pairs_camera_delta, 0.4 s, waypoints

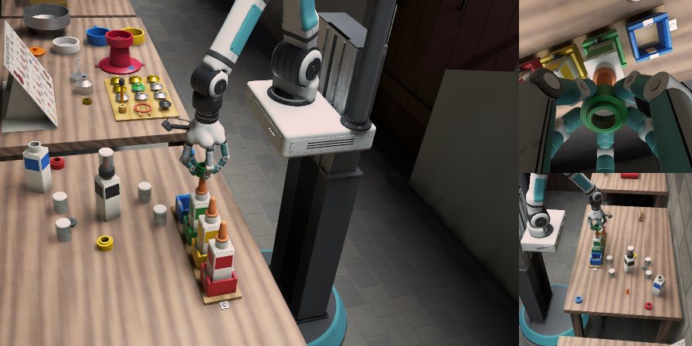R -149 -14 1486, -11 82 56, 80 -26 54, 37, tips 0 -27 146, 24 -8 146, 15 20 146, -16 22 146, -27 -9 146. Base. Camera 1093, 11 -82 -56

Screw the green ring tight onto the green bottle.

position x=-6 y=+36 z=+26 grip=-15 thumb thumb_x=+0 thumb_y=+15 thumb_z=-7 index index_x=-19 index_y=+6 index_z=-9 middle middle_x=-12 middle_y=-16 middle_z=-11 ring ring_x=+11 ring_y=-18 ring_z=-11 little little_x=+21 little_y=+8 little_z=-11 | base forward=+0 left=+0 turn_left=+0.0
